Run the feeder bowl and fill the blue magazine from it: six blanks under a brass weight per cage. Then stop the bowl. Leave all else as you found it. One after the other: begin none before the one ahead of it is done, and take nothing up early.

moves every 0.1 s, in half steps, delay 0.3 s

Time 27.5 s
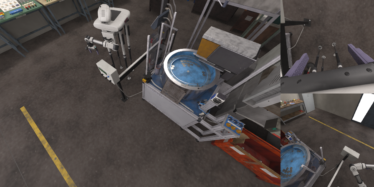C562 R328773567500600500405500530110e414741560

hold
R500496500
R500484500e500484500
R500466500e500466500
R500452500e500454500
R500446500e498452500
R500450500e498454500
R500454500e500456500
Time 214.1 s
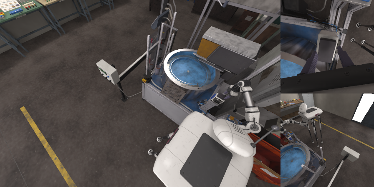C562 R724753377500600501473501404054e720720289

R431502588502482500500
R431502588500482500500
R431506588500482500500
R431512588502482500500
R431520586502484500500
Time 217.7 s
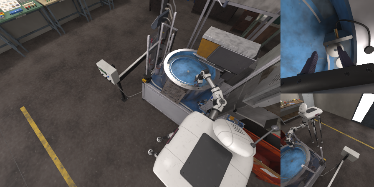C562 R681790436500600502503502400054e696739344

R498512500
R500510502
R500506500
R500502500
hold
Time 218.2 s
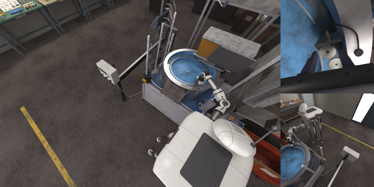C562 R681792431500600502504502400054e700739341

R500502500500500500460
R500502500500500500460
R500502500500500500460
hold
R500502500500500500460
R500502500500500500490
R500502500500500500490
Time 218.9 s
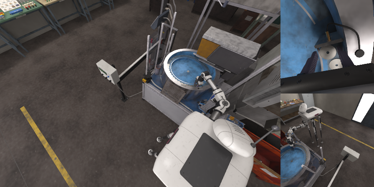C562 R681792431500600502504502400053e699740341

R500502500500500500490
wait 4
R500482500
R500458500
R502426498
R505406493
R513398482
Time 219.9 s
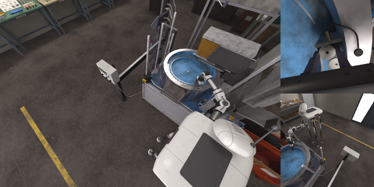C562 R681790431500600502504502400045e699739341

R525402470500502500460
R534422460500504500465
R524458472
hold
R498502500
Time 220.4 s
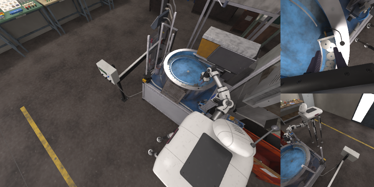C562 R685766426500600503503503400032e698728339

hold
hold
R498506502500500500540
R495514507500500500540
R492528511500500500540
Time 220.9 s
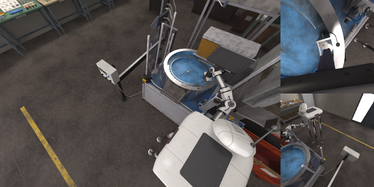C562 R687763424500600503502503400000e700725335

R488536514500500500540
R486544516500500500540
R487546518500498500538
R487546518
R486540516
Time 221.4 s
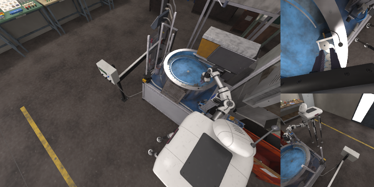C562 R684770427500600502502502400030e699729338

R490530512
R493520509
hold
R500504502
hold
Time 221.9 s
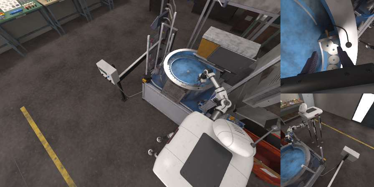C562 R682779430500600502503502400054e698733341

hold
R500506500498500502500
R500516500497500505500
R500528500491500509500
R502536498488500512500
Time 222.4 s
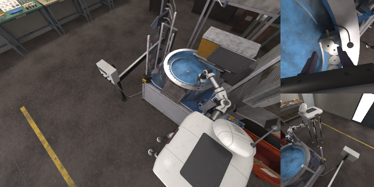C562 R682780431500600502503502400054e698734341

R500538498491500509500
R498532498497500505500
R498522498
R500516498
R500512500
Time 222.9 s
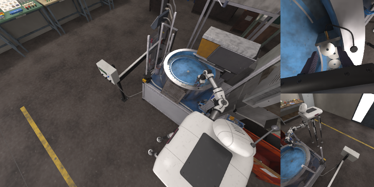C562 R681789431492600496503496400054e697740344

R500508500
R500504500
hold
R500502500500500500460
R500502500498500500460
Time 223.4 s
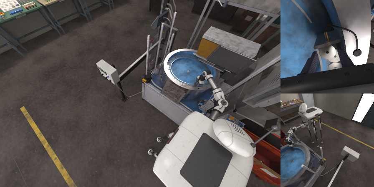C562 R681791430492600496503496400054e698741343

R500502500498500500460
hold
R500502498500500500460
R500502498500500500490
R500502500500500500490
R500502500500500500490
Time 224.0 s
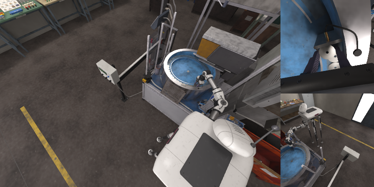C562 R681791430492600495503495400045e697741344

hold
hold
hold
hold
hold
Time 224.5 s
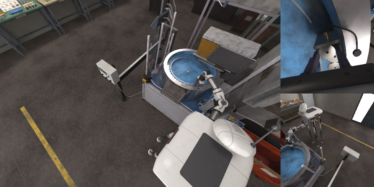C562 R681791430492600495503496400045e698741343

R500480500
R500454500
R502420498
R507400491
R519392477
R532400460
R545416442500504500500
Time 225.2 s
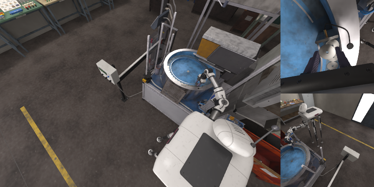C562 R682777430492600496503496400045e696734343

R557432428500508498500
R566450418498514498500
R569464412498516498500
R571480410500518498500
R573488409500520498500
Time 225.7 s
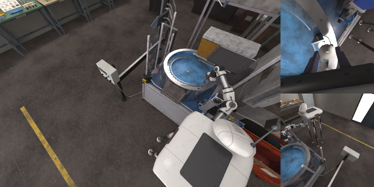C562 R692758416493600496499496400045e702725334

R574496409500520498500
R573500409500520500500
R572500407500520498500
R574500407500520498500
R574500407500520498500
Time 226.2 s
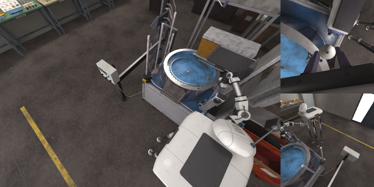C562 R711753393495600498483497402045e715721310

R574500407500520498500
R574500407500520498500
R573500409500520498500
R573500409500520498500
R573502409500520498500
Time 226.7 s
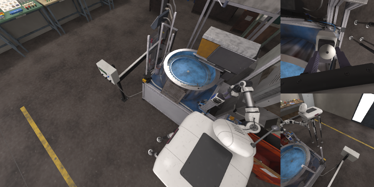C562 R732754366496600499463498407045e722722281

R574506407500520498500
R574512407499518496500
R573522409499518496500
R569532414500520498500
R566544417500518498500
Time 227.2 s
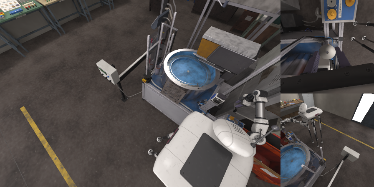C562 R749754345498600500449499414045e722723265

R562558421500514498500
R554574431500510498500
R546588444500508498500
R532598460
R520600474
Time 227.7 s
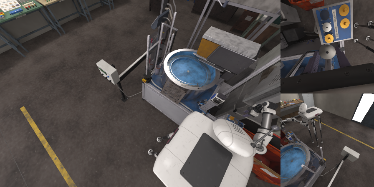C562 R767766323500600500436500423045e721729250

R510584486
R503562495
R502532500
R500512500
hold
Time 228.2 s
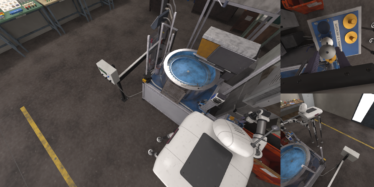C562 R773789315500600500434500424045e721742242

hold
R500504500
R500514500
R500528500
R500538500
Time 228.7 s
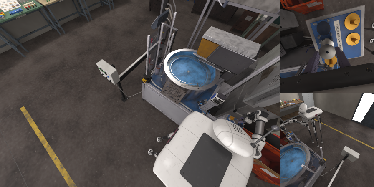C562 R773792315500600500434500424045e721744241

R500542498
R500540498
R500530500
R500520500500500500510
R500510500
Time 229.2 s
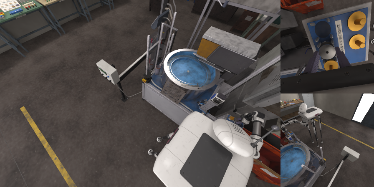C562 R773800315500600500434500424045e721747241

R500504500
hold
hold
hold
R500480500
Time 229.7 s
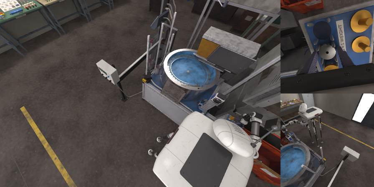C562 R773804315500600500434500424055e721750240

R500456500
R498426502
R497408505
R492396511
R485394519
R476398530500496500500
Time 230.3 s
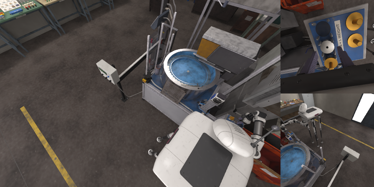C562 R773793315500600500434501424055e721746241

R466406542500494500500
R457418558500490500500
R448430567500488500500
R441444574500484500500
R438456579500482500500
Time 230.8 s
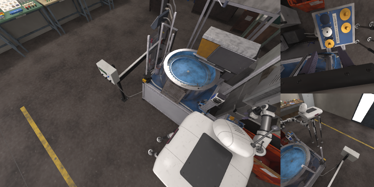C562 R767767322501600501437501423055e720732247

R434468583500480500500
R433478586500482502500
R431486586500482502500
R431494588500482500500
R431498588502480500500
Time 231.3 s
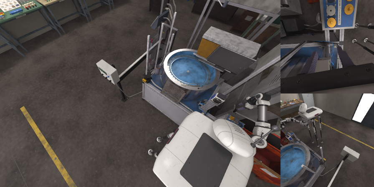C562 R751755343501600501450501414055e721724260

R431500588502480500500
R431500588502482500500
R431500588502482500500
R431500588502482500500
R431500588500482500500
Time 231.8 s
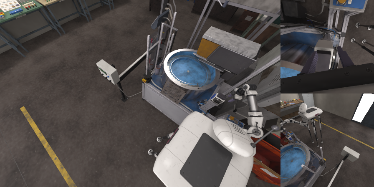C562 R731754368500600501466501406055e722721281

R431500588500482500500
R431500588502480500500
R431500586502480500500
R431502586502482500500
R431506588502482500500
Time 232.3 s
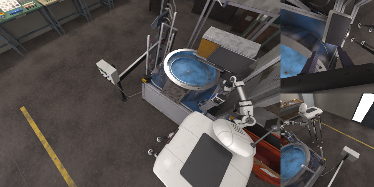C562 R713753391500600502483502402055e717721303

R431512588502482500500
R433520586500484500500
R434530583502488500500
R440546579502492500500
R445560572502494500500
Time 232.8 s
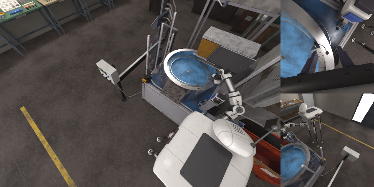C562 R695756413500600502499502400055e706722326

R458576555
R470584539
R485576519
R493556507
R500530502
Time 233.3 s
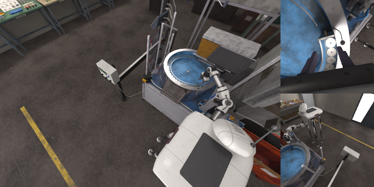C562 R683770429500600502503502400055e697728340

hold
hold
hold
hold
R500508500
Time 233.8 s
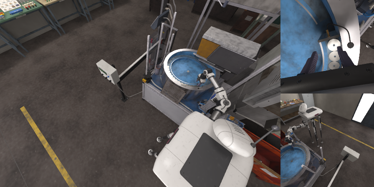C562 R682780431500600503503503400055e698734341

R498518498
R498532498
R496542499
R496542501
R498536502
R500524500
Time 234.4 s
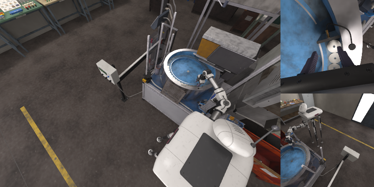C562 R681785431500600503503503400055e699736341

R500514502
R500506514
R500504526
R500504528
R502502524
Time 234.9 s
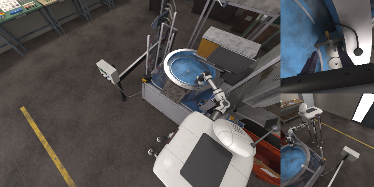C562 R681791431500600503503503400055e700740341

R500496514
R500490502
R501490480
R502496463
R501504469
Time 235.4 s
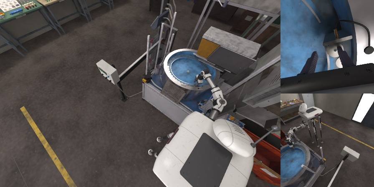C562 R681791436500600502503502400055e695740346

R500510488
R498512500
R500510502
R500506502
R500502500
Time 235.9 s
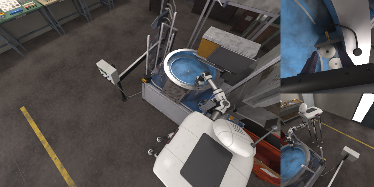C562 R681791431500600503503503400055e700739341

hold
R500502500500500500460
R500502500500500500460
R500502500500500500460
hold
R500502500500500500460
R500502500500500500490
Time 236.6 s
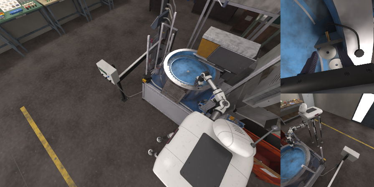C562 R681792431500600502503502400053e700740341

R500502500500500500490
R500502500500500500490
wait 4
R500482500
R500458500
R502426498
R505406493
R514396484
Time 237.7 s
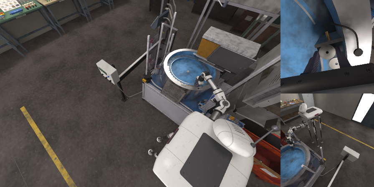C562 R681788431500600503503503400044e699738341

R524400470
R539414451500504500500
R551428437498506500500
R561444425498510500500
R564460419498514500500
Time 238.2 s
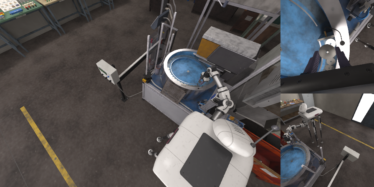C562 R685766426500600503503503400044e698729339

R567474414498516500500
R569482414498518500500
R569492412498518502500
R569498412498520502500
R569500412498520500500
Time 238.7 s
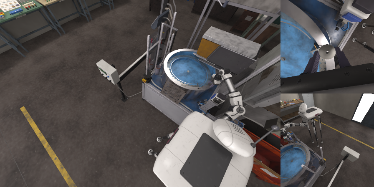C562 R703754404501600502490502401044e712721316

R569500412498518500500
R569500412498518500500
R571500412498518500500
R569500412500518500500
R569500414500520500500e507498418
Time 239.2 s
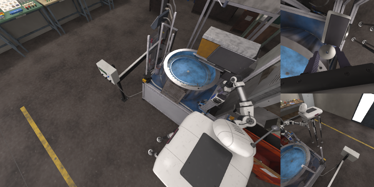C562 R721753381500600502473502404044e720721293

R569500414498520500500
R569500412498518500500
R569502412498518500500
R571504412498518500500
R569508414498520500500
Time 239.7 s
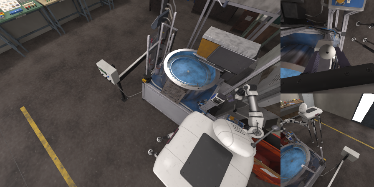C562 R737753360500600501459501409044e722721276

R569516414500518500500
R568526416500518500500
R566534417500518500500
R560546421498516500500
R557560428498512498500
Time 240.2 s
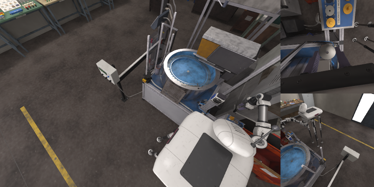C562 R757757335500600501443501418044e721725256

R549576439500508498500
R541588451500506500500
R529596465
R519594477
R508578489
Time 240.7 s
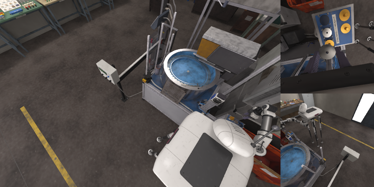C562 R770771319500600500435500424044e720732247

R503556495
R500530500
hold
hold
hold
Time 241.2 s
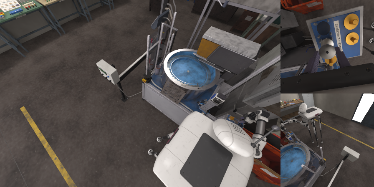C562 R773791315500600500434500425044e721742242

R500500500
hold
R500506500
R500514500
R500526500
R500536500
R500540500
R500538500
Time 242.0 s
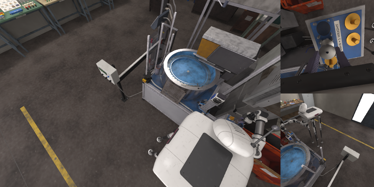C562 R773793315500600500434500425044e721744241

R500530500
R500522500500500500510
R500510500
hold
hold
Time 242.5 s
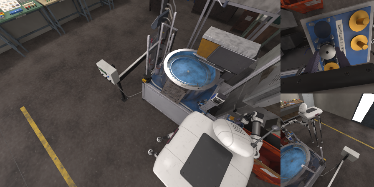C562 R773803315500600500434500425044e721749241

hold
hold
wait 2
R500480500
R500456500
R500428500
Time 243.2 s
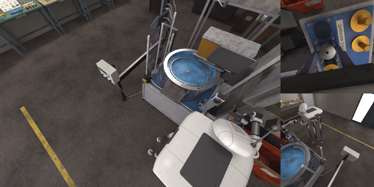C562 R773804315500600500434500425054e721749241

R496410503
R492396511
R483394521
R475398532500496500500
R467406544500494500500
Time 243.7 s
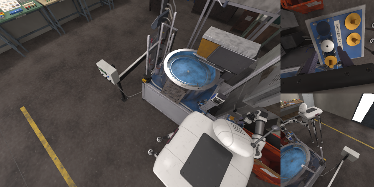C562 R773790315500600500434500425054e721742242

R456418556500490500500
R448432565500488500500
R441446574500484500500
R438456581500482500500
R434470583500480500500
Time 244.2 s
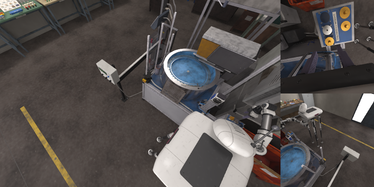C562 R764763326500600500439500421054e720727251

R433478586502482500500
R431488586502482500500
R431494588500482500500
R431498588500480500500
R431498588502480500500
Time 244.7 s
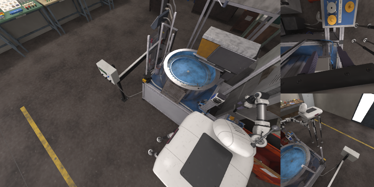C562 R747754347501600501452501412054e722722266

R431500586502482502500
R433500586502482502500
R433500588500482500500
R431500588500482500500
R431500588502482500500
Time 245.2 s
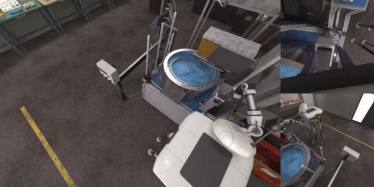C562 R729753370500600501468501405054e721721285

R431500588502480500500
R431500588502480500500
R431502588502482500500
R431506586502482500500
R431512586502482500500
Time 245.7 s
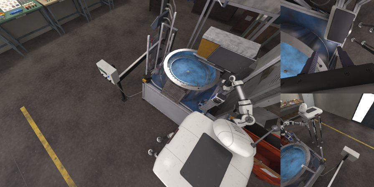C562 R713753391500600502483502402054e717720303

R433520586502484500500
R434530583502488500500
R440546579502492500500
R444560570500494500500
R458576553
